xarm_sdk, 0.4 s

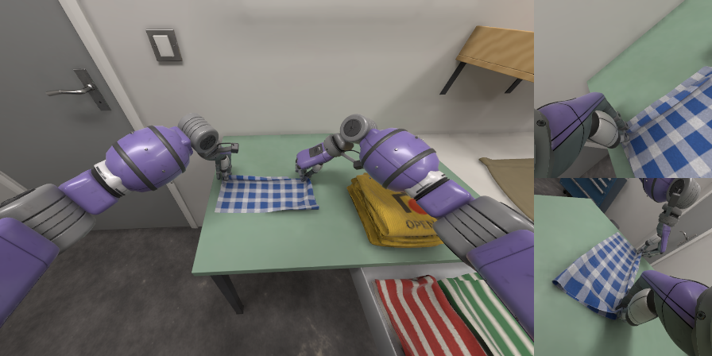R 617 -132 823, 23 -4 -97, 3 100 -3, 0, tips 15 48 123, 21 55 127, 3 46 125, -12 47 122. L 618 138 822, -18 1 -98, -98 6 18, 0, tips 15 -46 123, 23 -52 126, 4 -47 125, -13 -47 122. Base. Head 0 45. Camera 186 0 1249, 71 0 -71, 0 -100 0
right.set_servo_cartesian([617.4, -132.2, 823.1, -178.1, 13.1, 178.9])
right.set_gripper_position(0)
right.move_thumb(15.2, 47.5, 122.7)
right.move_index(21.1, 54.6, 126.8)
right.move_middle(3.4, 45.6, 125.1)
right.move_ring(-12.4, 46.7, 121.7)
left.set_servo_cartesian([618.3, 137.6, 822.0, 169.9, -0.2, -93.2])
left.set_gripper_position(0)
left.move_thumb(15.0, -45.7, 123.4)
left.move_index(22.6, -52.0, 126.2)
left.move_middle(4.5, -46.5, 124.6)
left.move_ring(-12.6, -46.6, 121.6)
base.move(0.0, 0.0, 0.0)
head.move(-0.1, 44.9)

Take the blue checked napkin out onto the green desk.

right.set_servo_cartesian([617.4, -137.4, 823.1, -178.0, 13.1, 178.9])
right.set_gripper_position(1)
right.move_thumb(15.9, 36.3, 123.2)
right.move_index(21.5, 59.4, 124.9)
right.move_middle(3.2, 60.8, 125.6)
right.move_ring(-13.0, 63.1, 122.7)
left.set_servo_cartesian([623.7, 137.6, 822.7, 169.9, -0.2, -93.2])
left.move_thumb(15.3, -36.4, 122.8)
left.move_index(21.5, -58.8, 124.8)
left.move_middle(3.6, -60.9, 124.9)
left.move_ring(-13.1, -61.3, 122.2)
